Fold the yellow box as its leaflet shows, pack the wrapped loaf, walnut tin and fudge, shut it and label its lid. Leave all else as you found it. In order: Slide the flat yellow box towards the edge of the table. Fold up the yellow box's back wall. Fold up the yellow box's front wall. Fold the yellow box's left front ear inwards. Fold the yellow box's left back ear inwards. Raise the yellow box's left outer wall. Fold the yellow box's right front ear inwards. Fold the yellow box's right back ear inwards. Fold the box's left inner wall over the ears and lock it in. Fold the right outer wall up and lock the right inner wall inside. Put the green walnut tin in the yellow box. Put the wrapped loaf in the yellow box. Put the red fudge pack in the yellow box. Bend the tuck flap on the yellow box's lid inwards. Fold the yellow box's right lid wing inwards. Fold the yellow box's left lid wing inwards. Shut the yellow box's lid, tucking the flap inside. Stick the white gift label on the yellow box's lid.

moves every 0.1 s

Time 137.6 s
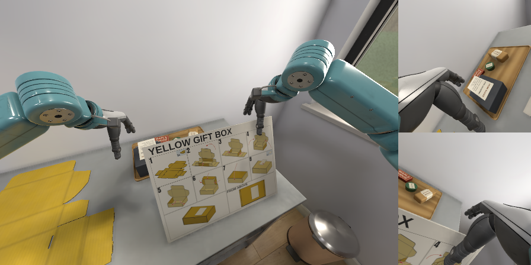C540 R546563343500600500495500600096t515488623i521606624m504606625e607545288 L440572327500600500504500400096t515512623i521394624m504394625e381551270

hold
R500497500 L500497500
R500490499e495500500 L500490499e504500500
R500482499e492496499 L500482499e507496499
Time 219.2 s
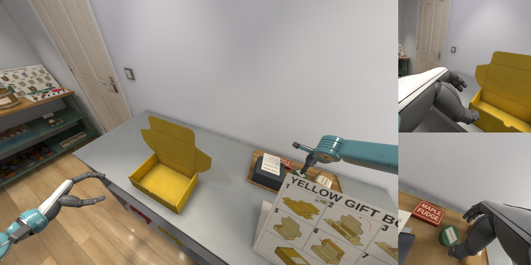C540 R625629341497600498580504560073t515503624i521591626m504590625e626544266 L414608308572552545538524411061t515491625i521414625m504415625e398595193

hold
R500500500
hold
hold
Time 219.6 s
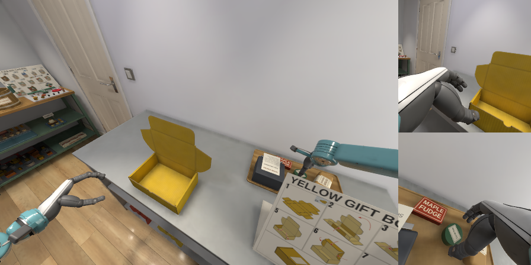C540 R625632341497600498580503560073t515503624i521591626m504590625e625545267 L414608308572552545538524411061t515491625i521414625m504415625e398595193

hold
hold
R498499500
hold
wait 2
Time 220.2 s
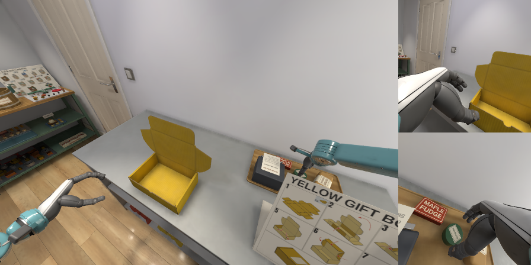C540 R624632341497600498580503560073t515503624i521591626m504590625e626545267 L414608308572552545538524411061t515491625i521414625m504415625e398595193

R500512500
R500524500
R500527500
R500521500
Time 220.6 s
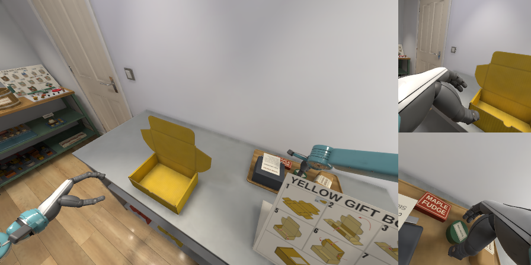C540 R624639341497600498580504560073t515503624i521591626m504590625e624548270 L414608308572552545538524411061t515491625i521414625m504415625e398595193

R500511500
hold
hold
hold
Rt500506500i500496500m500495500
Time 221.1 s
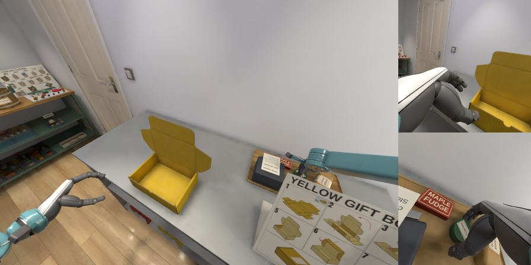C540 R624642341497600498580503560072t515503624i521591626m504590625e623549271 L414608308572552545538524411061t515491625i521414625m504415625e398595193

hold
Rt500506500m500495500
Rt500505500i500496500m500495500
Rt500505500m500495500
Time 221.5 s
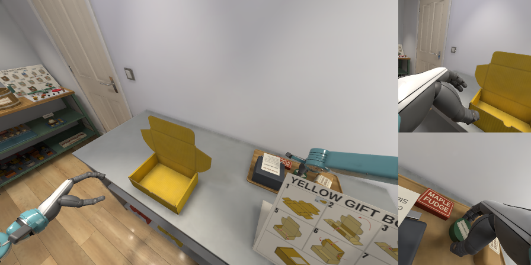C540 R624642341497600498580503560059t515511624i521585626m505583626e623549271 L414608308572552545538524411061t515491625i521414625m504415625e398595193

Rt500505500i500496500m500495500
Rt500504500i500496500m500495500
Rt500504500i500496500m500495500
Rt500499500i500496500m500499500
Ri500495500
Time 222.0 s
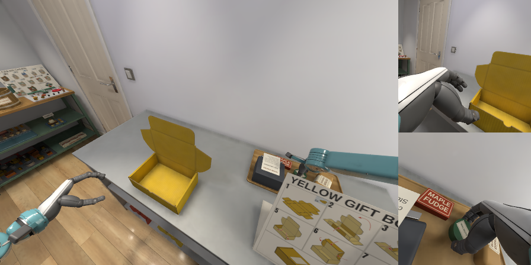C540 R624642341497600498580503560051t515514624i521580626m505579626e623549271 L414608308572552545538524411061t515491625i521414625m504415625e398595193

Ri500495500
Rt500503500i500499500m500498500
Rt501511499i500496499m500496499
Rt501517498i500493499m500495499
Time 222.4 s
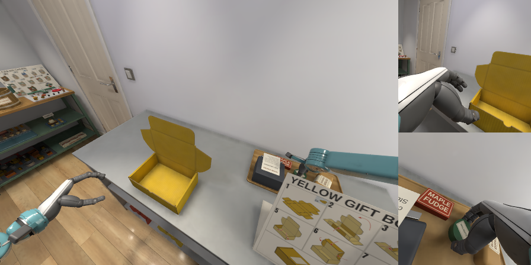C540 R624642341497600498580503560049t515514624i521578626m505578625e623549271 L414608308572552545538524411061t515491625i521414625m504415625e398595193

Rt501517498i500491499m500495499
Rt501517498i500489499m500493499
Ri499489498m500493498
hold
hold
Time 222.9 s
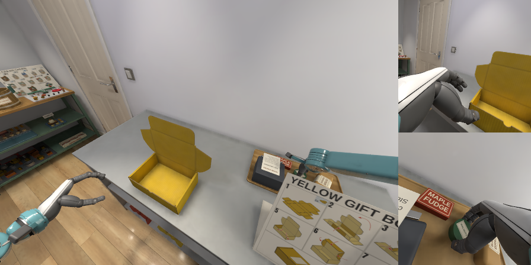C540 R624642341497600498580503560048t516515624i521578625m504577625e623549271 L414608308572552545538524411061t515491625i521414625m504415625e398595193

hold
hold
hold
R500486500
R500470500
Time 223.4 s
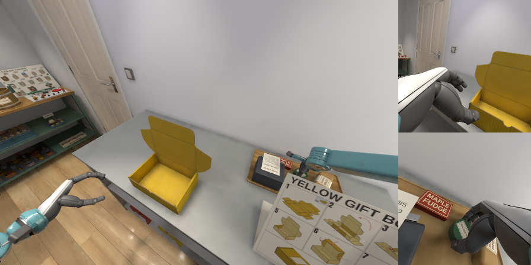C540 R624638341497600498580503560048t516515624i521577625m504577625e623548270 L414608308572552545538524411061t515491625i521414625m504415625e398595193

R500454500
R497445500
R486448499500497500500
R472459499500494500500
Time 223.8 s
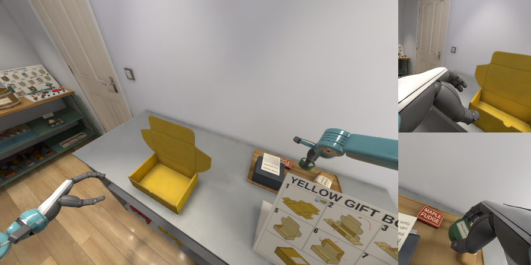C540 R620618341497600499578503562048t516515624i521577625m504577625e628542263 L414608308572552545538524411061t515491625i521414625m504415625e398596193

R456473499500490500500
R444483498499488500500e494493512
R438488498499486500500e491493517
R437488498500486500500t500517497m500494499e488493521
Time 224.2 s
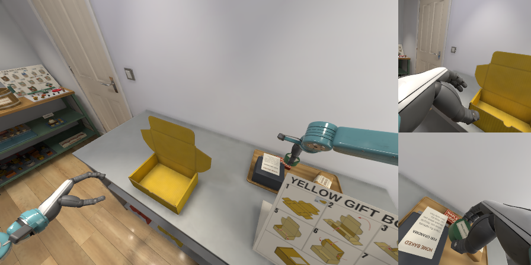C540 R597610340498600498566503575048t516515624i521577625m504577625e626540266 L414608308572552545538524411061t515491625i521414625m504415625e398596193

R437489497500486500500e486493523
R438489497500486500500e482494526
R438488497500486500500e480493527
R438489495499486501500e478493527
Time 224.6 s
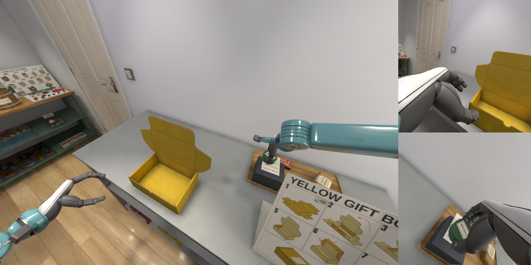C540 R571605339499600498549502587048t515515624i521578625m504577625e619536277 L414608308572552545538524411061t515491625i521414625m504415625e398595193

R440492490499486501500e476494526
R443494485500486500500e476495524
R446498478500486500500e478498521
R448500471500486500500e477500520
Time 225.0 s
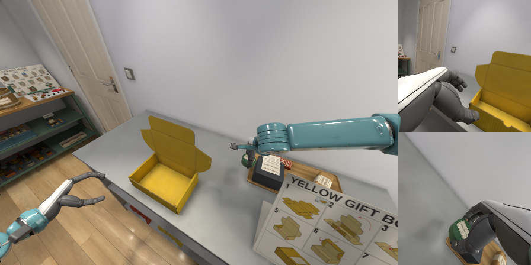C540 R547603332499600497530503595048t515515624i521578625m504577625e609535287 L414608308572552545538524411061t515491625i521414625m504415625e398596193

R451504464500486501500e475501519
R453506460500486501500
R454507459499486500500
R454507461499486500500
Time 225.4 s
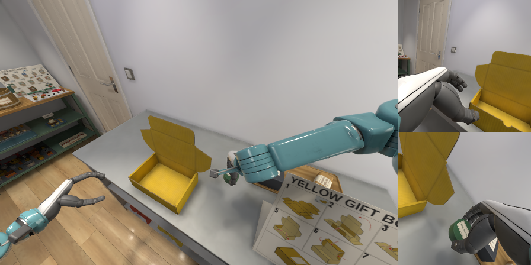C540 R527605315500600497510503599048t515515624i521578625m504577625e597536296 L414608308572552545538524411061t515491625i521414625m504415625e398595193

R452508469500486500500e456508520
R450509478500486500500e453507518
R448509490499486500500e453507514
R446510500499486500500e458507511
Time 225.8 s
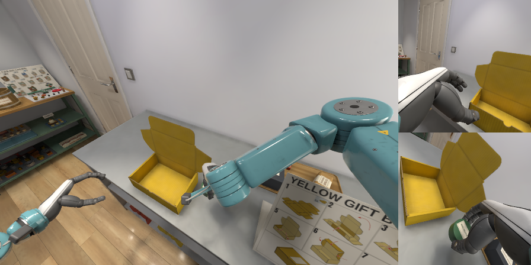C540 R505609308501600497490503599048t515515624i521578625m504577625e578539304 L414608308572552545538524411061t515491625i521414625m504415625e398595193

R444509511500486501500e458506507
R442509518500486501500e459506504
R442510522500486501500e461506502
R442510523500486501500e460508499
